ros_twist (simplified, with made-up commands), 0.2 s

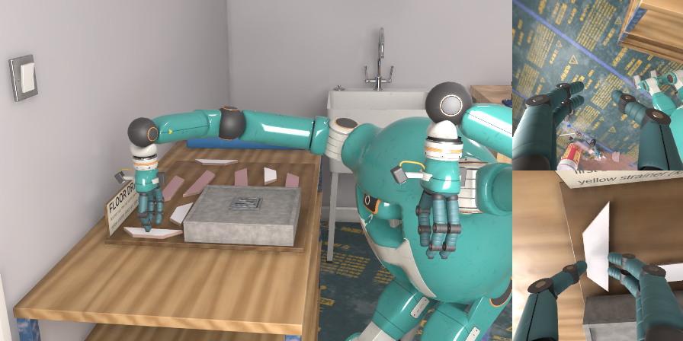R 651 -281 48, -1 0 -100, -60 -80 1, 29, tips 0 -24 145, 12 23 146, -12 22 147. L 368 399 199, 13 8 -99, -38 -92 -12, 39, tips 0 29 145, 12 -28 147, -12 -28 147. Base. Camera 1040 1063 628, -44 -85 -31, -89 46 -2

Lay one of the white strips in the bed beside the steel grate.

right_twist: {linear: {x: 0.004, y: -0.004, z: -0.011}, angular: {x: 0.00, y: 0.00, z: -0.02}}
right_gripper: {position: 0.030}
right_thumb: {thumb_x: 0.000, thumb_y: 0.000, thumb_z: 0.000}
right_index: {index_x: 0.000, index_y: 0.000, index_z: 0.000}
right_middle: {middle_x: 0.000, middle_y: 0.000, middle_z: 0.000}
left_twist: {linear: {x: 0.000, y: 0.000, z: 0.000}, angular: {x: 0.00, y: 0.00, z: 0.00}}
left_gripper: {position: 0.039}
left_thumb: {thumb_x: 0.000, thumb_y: 0.000, thumb_z: 0.000}
left_index: {index_x: 0.000, index_y: 0.000, index_z: 0.000}
left_middle: {middle_x: 0.000, middle_y: 0.000, middle_z: 0.000}
cmd_vel: {linear: {x: 0.000, y: 0.000}, angular: {z: 0.00}}
